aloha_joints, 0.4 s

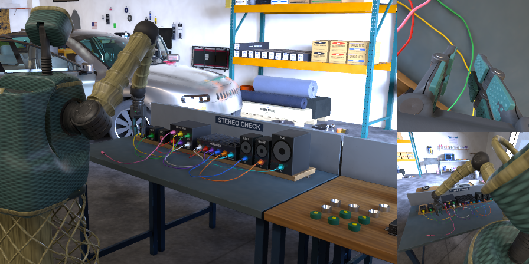R joints 133 -2 33 96 -33 -46 28, 731 77 127, 1 -1 -100, -37 93 -1, 30. Torso joints 668. Camera -1292 -1556 711, 83 51 -22, 53 -85 1
[2.319, -0.029, 0.583, 1.675, -0.578, -0.808, 0.485, 0.27, 0.668]

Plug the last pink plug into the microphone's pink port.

[2.310, -0.085, 0.666, 1.733, -0.638, -0.776, 0.352, 0.27, 0.668]
